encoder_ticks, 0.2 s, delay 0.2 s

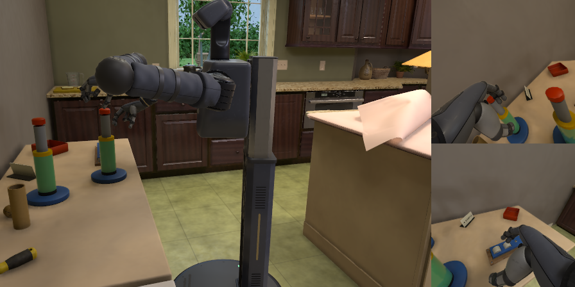R joints 52 86 -68 133 35 -45 107, 485 -286 190, 30 49 -82, 89 -46 5, 76, tips 15 2 124, 24 92 126, 6 93 125, -10 41 66, -22 40 59. L joints 103 39 -87 131 47 -82 92, 498 49 347, 35 -18 -92, -93 9 -37, 49, tips 15 -15 124, 24 -78 125, 6 -79 126, -10 -40 66, -21 -40 59. Torso joints 689. Base. Camera 109 1299 546, -4 -96 -27, -100 3 2
2644,3030,1279,3557,2441,1536,3268,76,15,2,124,24,92,126,6,93,125,-10,41,66,-22,40,59,3222,2494,1060,3544,2581,1115,3097,49,15,-15,124,24,-78,125,6,-79,126,-10,-40,66,-21,-40,59,689,0,0,2048

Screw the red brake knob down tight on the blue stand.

2643,3030,1278,3556,2439,1536,3270,76,15,2,124,24,92,126,6,93,126,-10,41,66,-21,40,59,3229,2489,1039,3571,2543,1046,3171,49,15,-15,124,24,-78,125,7,-79,126,-10,-40,65,-22,-40,58,689,0,0,2048
